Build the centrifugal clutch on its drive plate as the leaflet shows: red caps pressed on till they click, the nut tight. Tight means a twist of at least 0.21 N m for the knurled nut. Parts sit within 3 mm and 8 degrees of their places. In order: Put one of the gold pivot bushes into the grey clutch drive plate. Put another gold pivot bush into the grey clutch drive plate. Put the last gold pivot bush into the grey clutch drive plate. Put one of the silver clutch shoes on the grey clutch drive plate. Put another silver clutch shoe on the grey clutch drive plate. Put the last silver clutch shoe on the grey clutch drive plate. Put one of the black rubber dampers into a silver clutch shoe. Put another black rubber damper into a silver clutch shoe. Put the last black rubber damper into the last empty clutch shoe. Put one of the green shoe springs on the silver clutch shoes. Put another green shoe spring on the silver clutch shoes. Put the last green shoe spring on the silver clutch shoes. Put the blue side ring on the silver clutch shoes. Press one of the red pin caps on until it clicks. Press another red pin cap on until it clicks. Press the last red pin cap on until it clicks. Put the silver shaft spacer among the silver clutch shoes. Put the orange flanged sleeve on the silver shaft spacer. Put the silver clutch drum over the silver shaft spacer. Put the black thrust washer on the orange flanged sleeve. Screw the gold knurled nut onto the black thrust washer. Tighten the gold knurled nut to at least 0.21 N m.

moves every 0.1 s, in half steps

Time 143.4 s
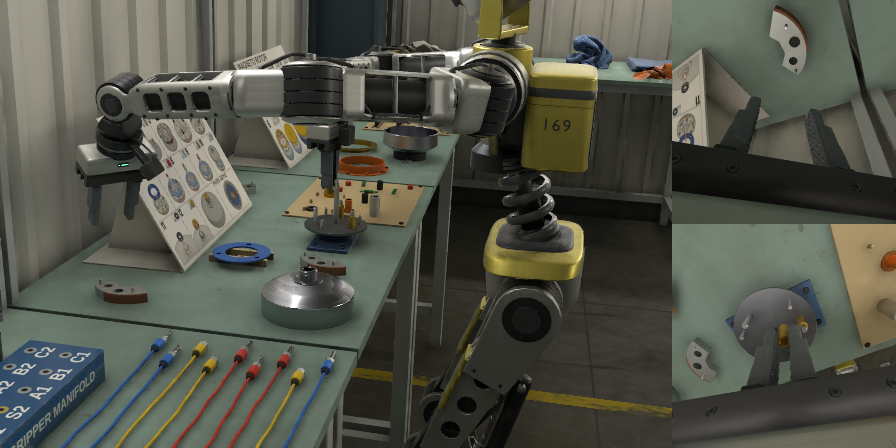C518 R501615665500600500543500590012e526566732 L415607584480594528419500442048e495549547

R465512448
R478514467
R490510484
hold
hold
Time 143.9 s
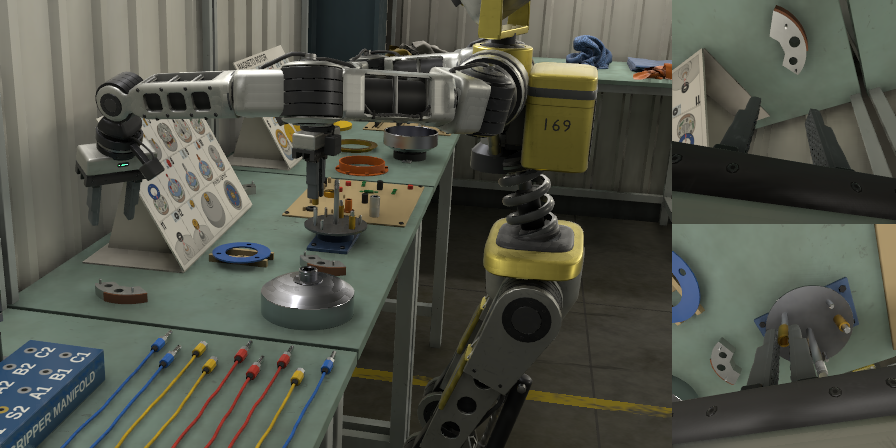C518 R495617656500600500543500590012e522567723 L415607584480594528419500442048e495549547

hold
hold
R500504500
R500508500
R500510500
R500510500
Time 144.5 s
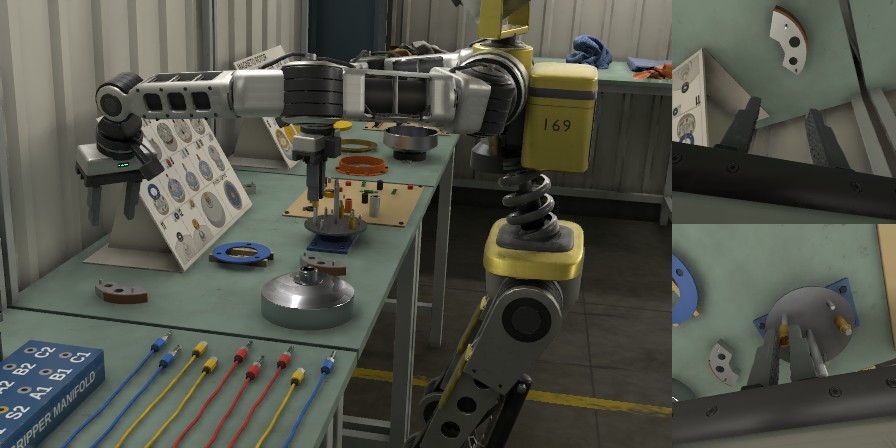C518 R495618656500600500543500590012e522568724 L415607584480594528419500442048e495549547

R500514500
R500518500
R500522500
R500524500
R500526500
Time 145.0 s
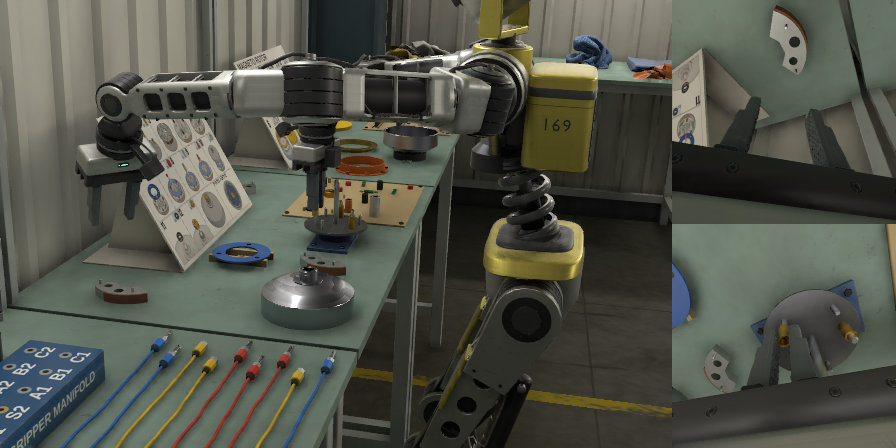C518 R495623656500600500543500590012e522571724 L415607584480594528419500442048e495549547

R500524500
R500518500
R500512500
hold
hold
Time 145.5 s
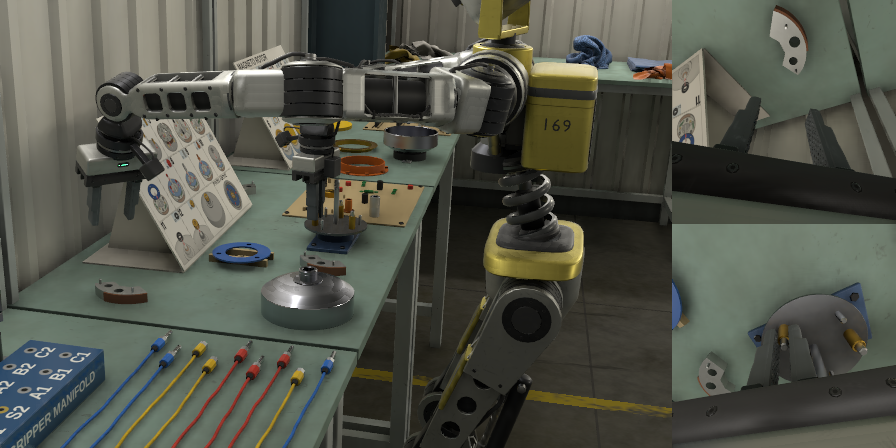C518 R495628656500600500543500590012e523573723 L415607584480594528419500442048e495549547

hold
R500500500500500500510
R500500500500500500508
hold
hold
R500492500
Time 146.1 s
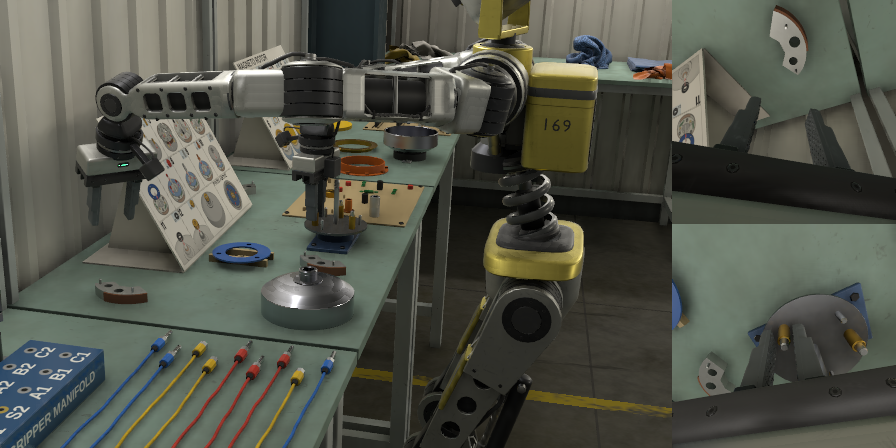C518 R495628656500600500543500590020e523573723 L415607584480594528419500442048e495549547

R500478500
R500468500
R500466500
R501470508500508500500
R501478521498522499500
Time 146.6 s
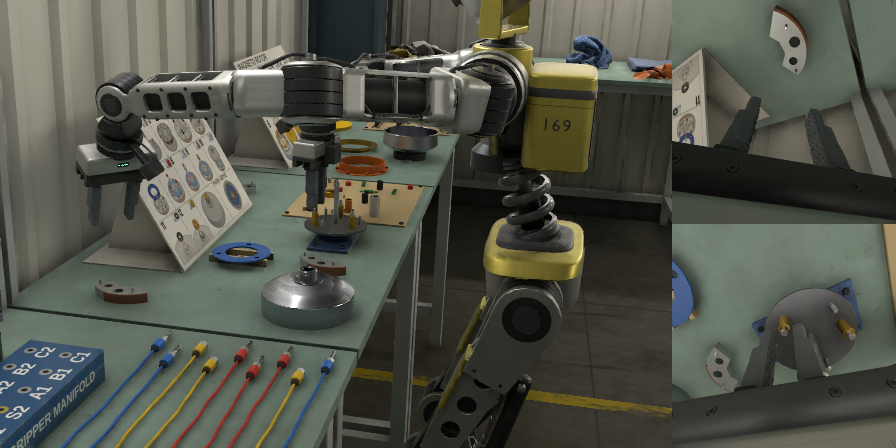C518 R495620657500600500545500590020e522569724 L415607584480594528419500442048e495549547

R502488535500532497500
R501494545500536497500
R499498551498536499500
R499500554498536499500
R497502557498538499528
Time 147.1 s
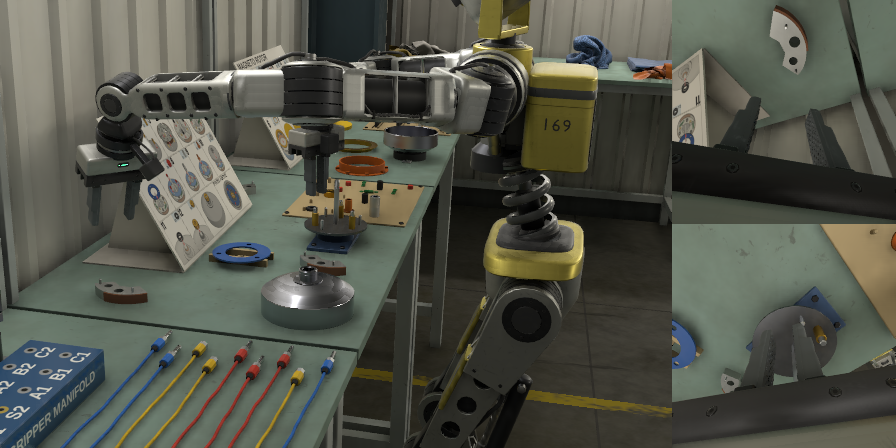C518 R495618669501600498570501571020e528569734 L415607584480594528419500442048e495549547

R494504560498538499500
R493504562498536499500
R493504562498536499500
R489506561498536499500
R485506563497536497500
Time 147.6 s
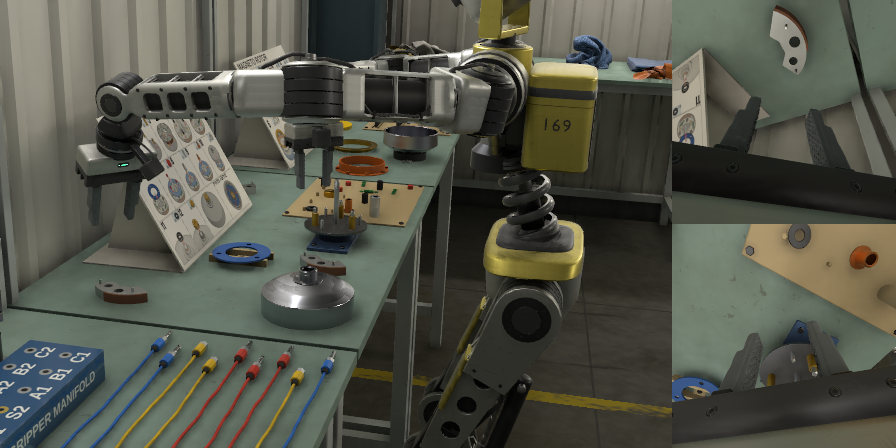C518 R493620685501600496590501543048e537569744 L415607584480594528419500442048e495549547

R482508563497536497500
R482508563498538499500
R479508560500536500500
R476508560499536502500
R474508559497536500500
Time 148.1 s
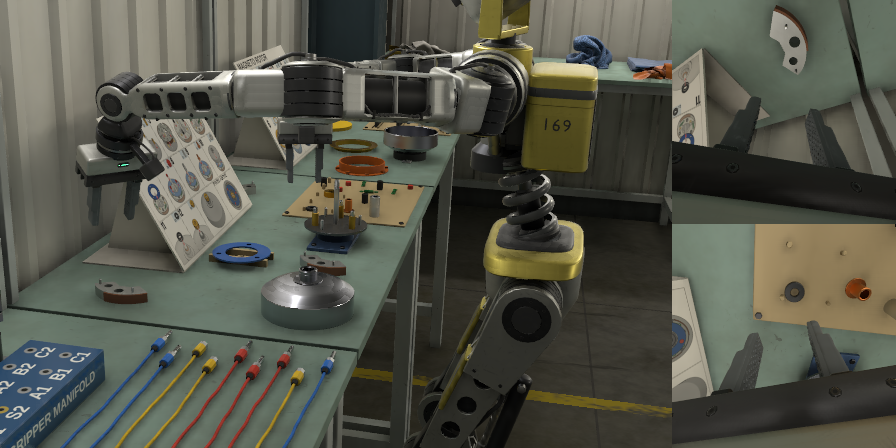C518 R488622702500600494599500510048e544570750 L415607584480594528419500442048e495549547

R471508557497536500500
R468510557497538500500
R466510557499538502500
R462510555499536502500
R462510552499536502500
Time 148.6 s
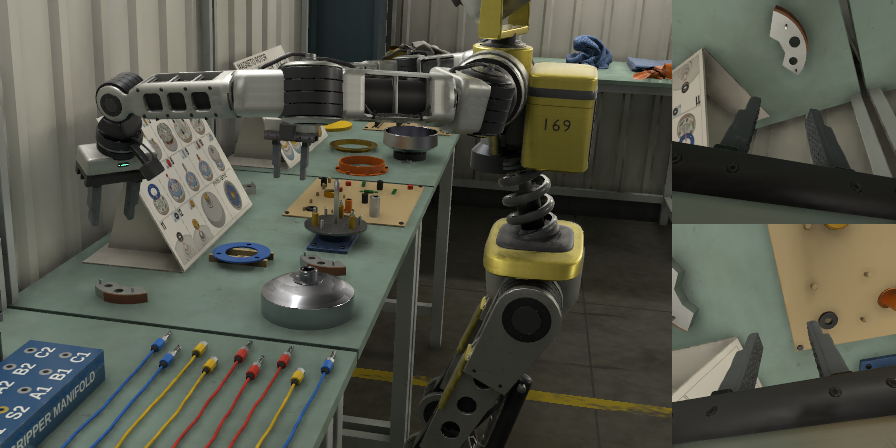C518 R479624717498600491597500476048e546570752 L415607584480594528419500442048e495549547

R461512551497536500500
R459512549499536502500
R456512547499536502500
R457510545499536502500
R456510544499536502500
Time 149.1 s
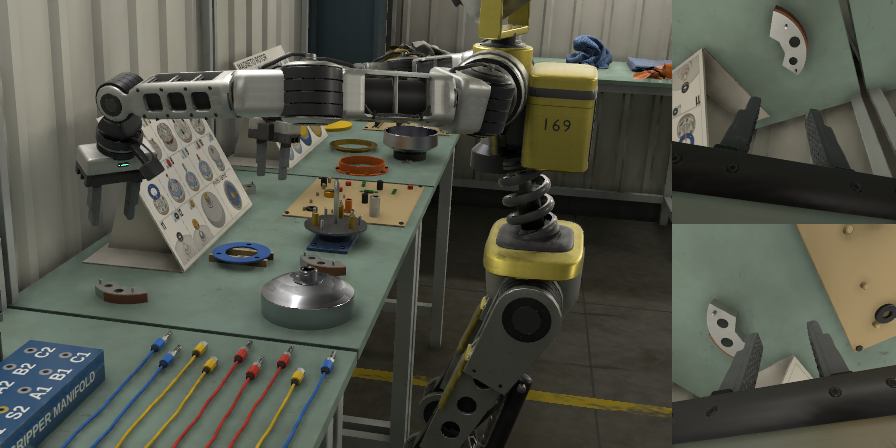C518 R468627730494599491584500445048e542571748 L415607584480594528419500442048e495549547

R456512541500538503500
R457514537500538503500
R459514534499536502500
R464516527497534503500
R472518521500530503500
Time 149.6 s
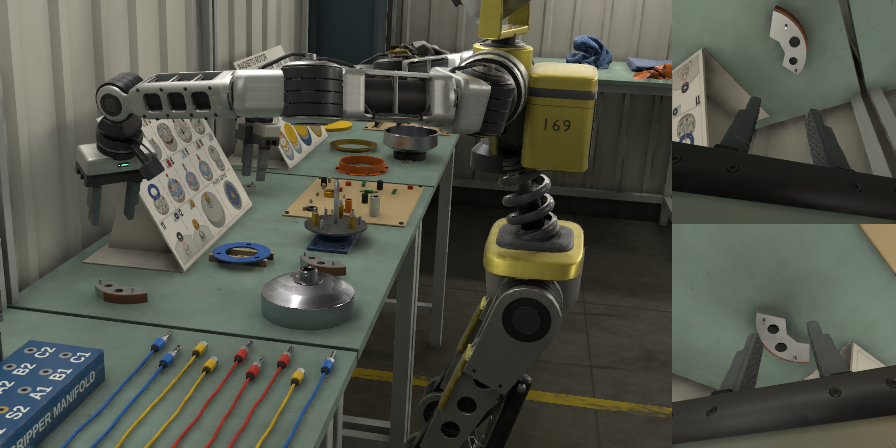C518 R457631739490599492561499420048e534572741 L415607584480594528419500442048e495549547

R483514514500522503500
R492506506
R499502502
hold
hold
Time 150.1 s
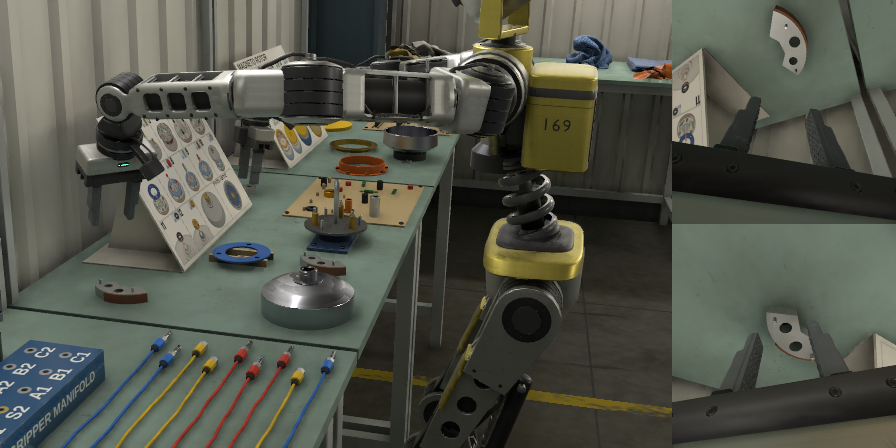C518 R455633741488599493553500415048e533572739 L415607584480594528419500442048e495549547

R502508501
R503516500
R503520500
R501518498
R500514500
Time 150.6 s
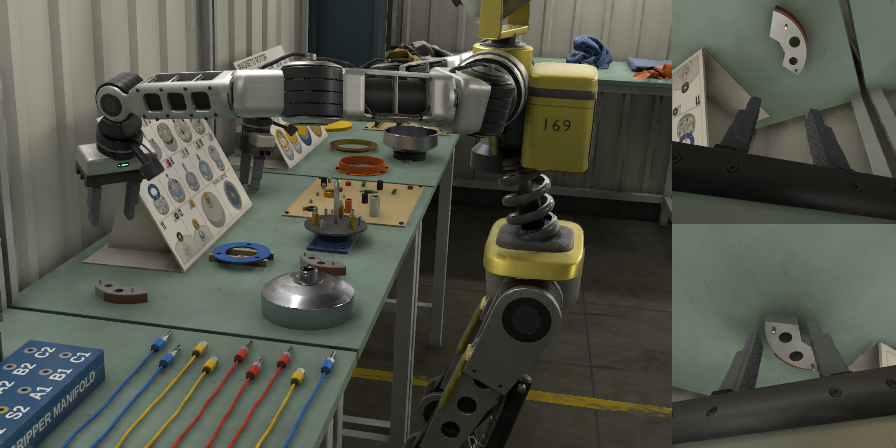C518 R455637741488599493553500415048e533574739 L415607584480594528419500442048e495549547

R500512500
hold
hold
R500500500500502500460
R500500500500502500460
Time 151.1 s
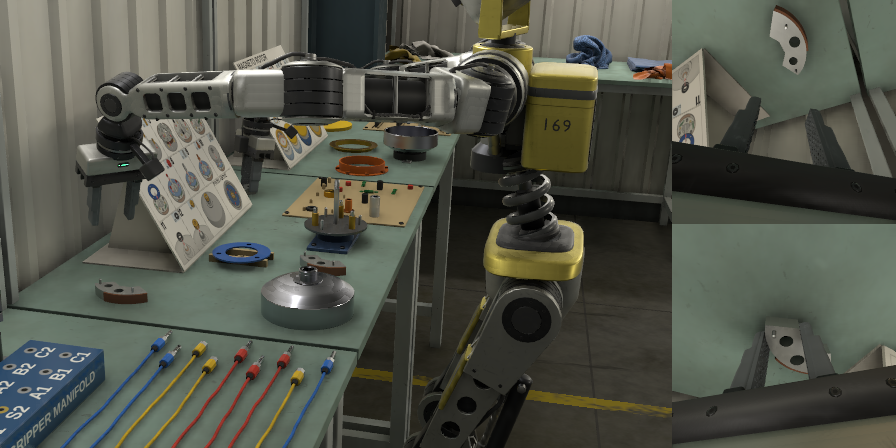C518 R455638741488599493552500415033e533574739 L415607584480594528419500442048e495549547

R500500500500500500467
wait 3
R500488500
R503474497500498500500
R518456484500486500500
R540446468500472500500
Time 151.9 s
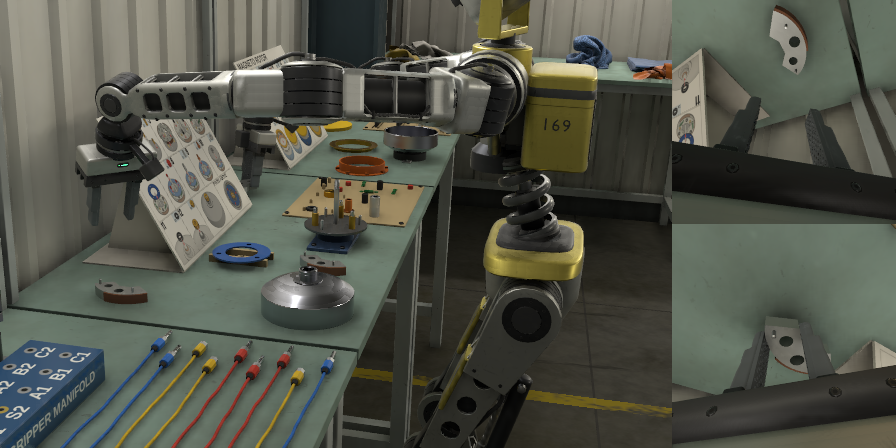C518 R457634740489599493556500417033e535573741 L415607584480594528419500442048e495549547

R558442452500466500500
R567444438497464500500
R569448430497464500500
R567452426498464499500
R562454422498466499500
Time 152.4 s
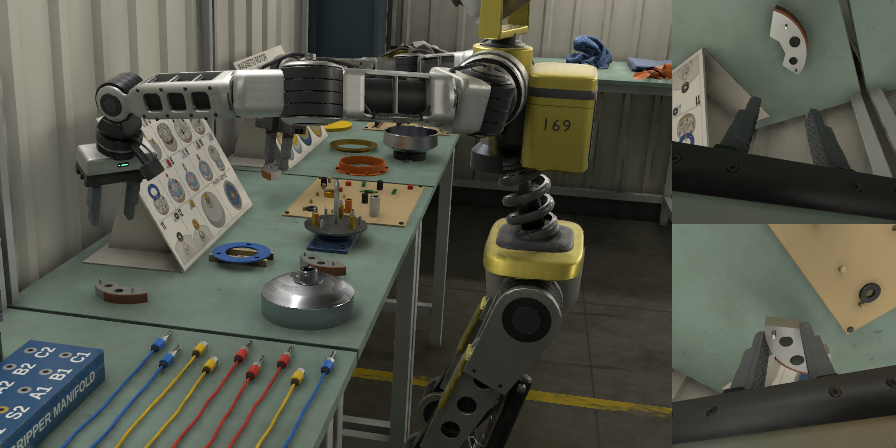C518 R473620724491599490579501439033e547569753 L415607584480594528419500442048e495549547

R559454416498466499500
R554456413498464499500
R550458409498464499500
R544462406498464499500
R539464403500464500500
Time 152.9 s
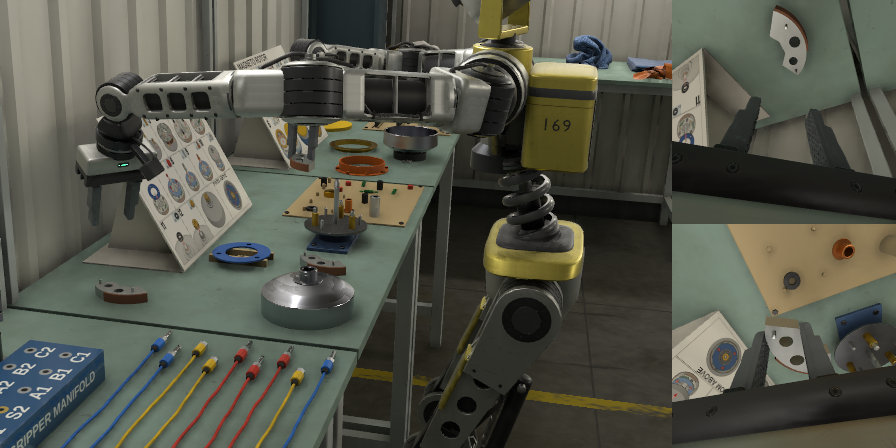C518 R488609701495599488594500467033e546567752 L415607584480594528419500442048e495549547

R532468399499464502500
R527474395497464500500
R522480396498464499500
R516488396500462500500
R509502398498462499500
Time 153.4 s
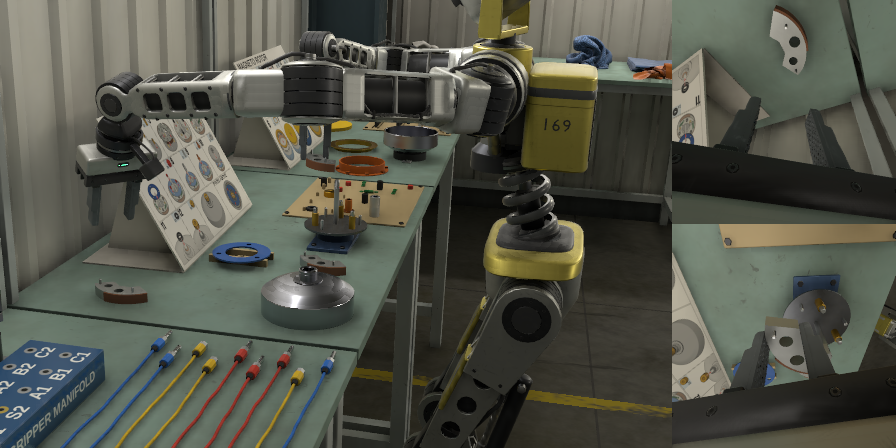C518 R494603674499599487600501501033e532565740 L415607584480594528419500442048e495549547

R504518407498464499500
R500544428498468499500
R501564449499474502500
R500562474499484502500
R499548492
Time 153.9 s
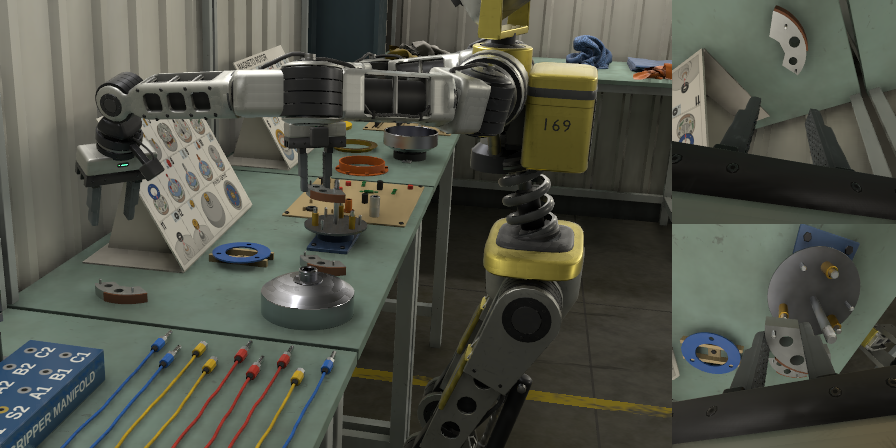C518 R495615657503599487596500527033e525571728 L415607584480594528419500442048e495549547

R500526500
hold
hold
hold
R500502500
R500506500498500499500
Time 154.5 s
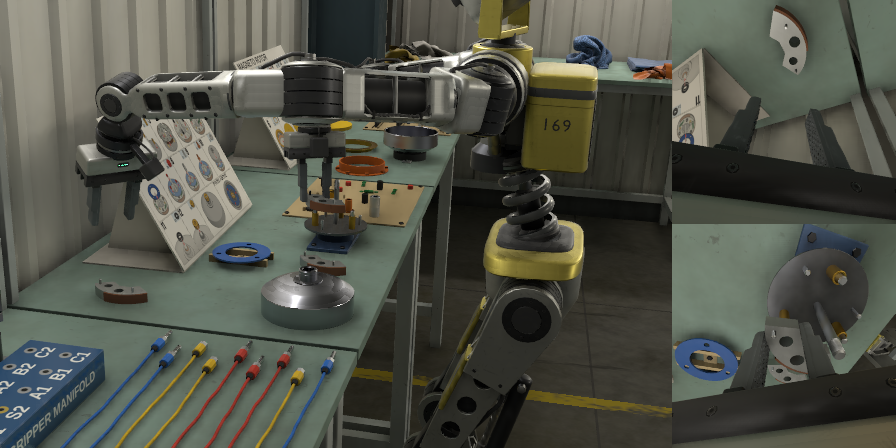C518 R495619657503599487596501527033e525573728 L415607584480594528419500442048e495549547

R500512500
R500512500
R501510498
R500508500
R500508500
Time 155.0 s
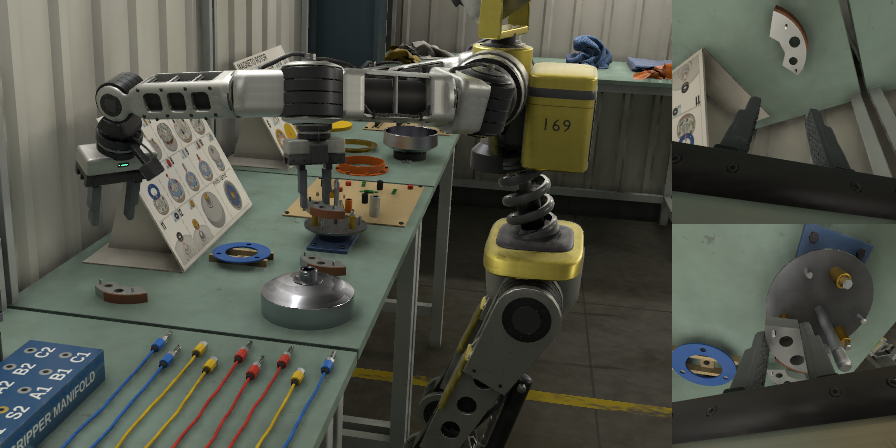C518 R495622657503599487596500527033e526574728 L415607584480594528419500442048e495549547

R500506500
R500504500
R500504500
hold
hold
